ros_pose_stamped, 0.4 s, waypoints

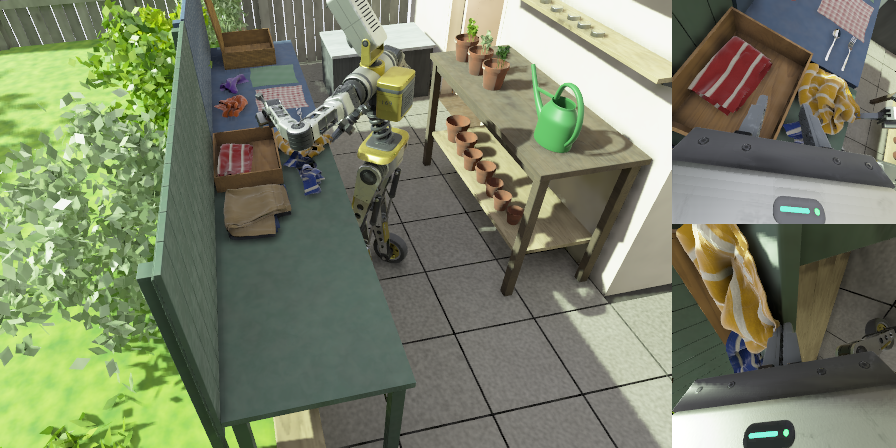R 297 -99 815, 43 66 -62, -34 -52 -79, 2. L 424 249 1057, 54 -46 -71, -59 -80 6, 45. Base. Camera -727 1748 2112, 36 -65 -66, -89 -46 -3
right_pose: {position: {x: 0.2968, y: -0.0993, z: 0.8148}, orientation: {x: -0.861, y: 0.256, z: -0.126, w: 0.420}}
right_gripper: {position: 0.0019}
left_pose: {position: {x: 0.4243, y: 0.2494, z: 1.0573}, orientation: {x: 0.881, y: -0.278, z: 0.354, w: 0.147}}
left_gripper: {position: 0.0451}
base: {forward: 0.0000, left: 0.0000, turn_left: 0.000}

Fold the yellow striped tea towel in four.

right_pose: {position: {x: 0.2945, y: -0.1032, z: 0.8341}, orientation: {x: -0.862, y: 0.257, z: -0.126, w: 0.420}}
right_gripper: {position: 0.0000}
left_pose: {position: {x: 0.4243, y: 0.2495, z: 1.0569}, orientation: {x: 0.881, y: -0.277, z: 0.355, w: 0.146}}
base: {forward: -0.0001, left: 0.0000, turn_left: 0.000}
